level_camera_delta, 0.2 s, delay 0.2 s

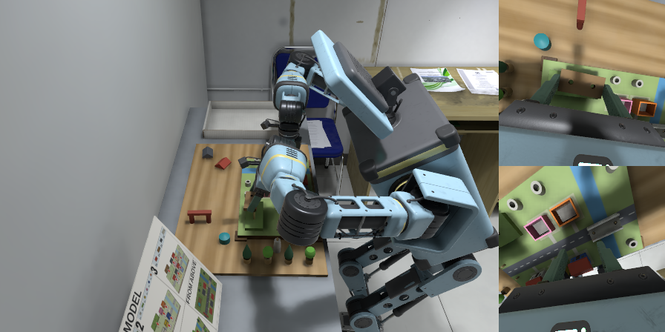R 115 847 1139, -4 100 1, 26 0 96, 56. L 1 854 967, -38 92 4, 10 0 100, 79. Base. Camera 952, -1 60 80, 100 1 0

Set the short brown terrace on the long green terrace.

R409500557503545506500 L509503490499492499495 B500500500
